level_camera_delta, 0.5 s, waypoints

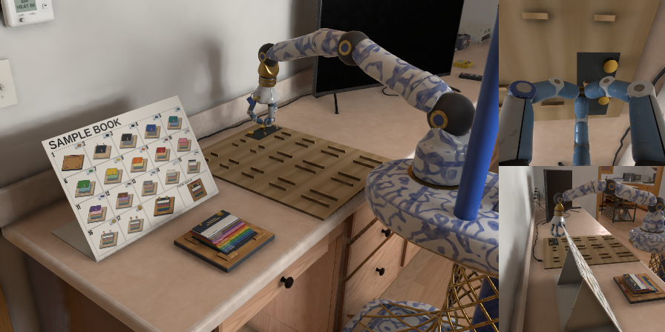R 56 673 1667, -5 100 6, -38 -8 92, 9, tips 0 -12 132, 11 6 132, -11 5 132. Base. Camera 1492, 0 45 89, 100 -1 0

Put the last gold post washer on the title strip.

R481489306498481497491t500502499i496498497m504498498 B500500500
